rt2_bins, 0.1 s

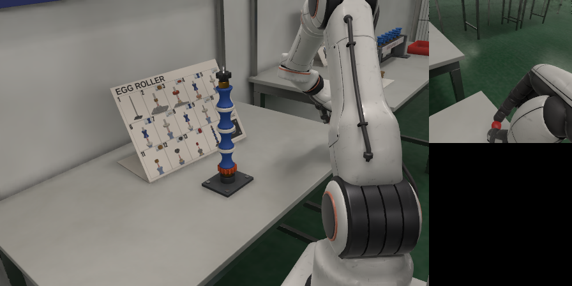R 334 -653 106, 22 -44 -87, -89 -46 1, 2, tips 22 50 176, 22 84 178, 9 62 91, -14 59 81, -31 58 73. Base. Camera -34 513 617, 52 -73 -44, -82 -57 -5

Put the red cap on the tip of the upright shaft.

0 133 143 138 128 128 132 255 128 128 128 128 128 128 128 129 128 128 128 128 128 129 128 128 128 128
